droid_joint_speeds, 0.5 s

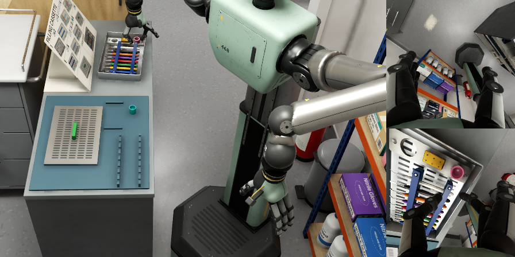R joints 49 116 -123 92 -22 15 -96, -1 -697 64, -4 1 -100, -97 25 4, 34, tips 0 -27 145, 23 91 138, 0 25 146, -23 92 137. L joints -20 124 20 121 -70 25 -133, 421 397 351, 0 0 -100, 0 -100 0, 126, tips 0 76 145, 23 -74 147, 0 -74 147, -23 -74 147. Torso joints 915. Base. Camera 1143 795 1487, -50 -47 -73, -74 67 6

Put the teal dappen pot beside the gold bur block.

[-0.01, 0.05, 0.32, 0.62, -0.26, -0.49, 0.39, 0.73, 0.000, 0.000, 0.000, 0.000, 0.012, -0.010, 0.000, 0.000, 0.000, 0.000, 0.011, -0.008, 0.00, 0.00, 0.00, 0.00, 0.00, 0.00, 0.00, 0.00, 0.000, 0.000, 0.000, 0.000, 0.000, 0.000, 0.000, 0.000, 0.000, 0.000, 0.000, 0.000, 0.001, 0.000, 0.000, 0.000]
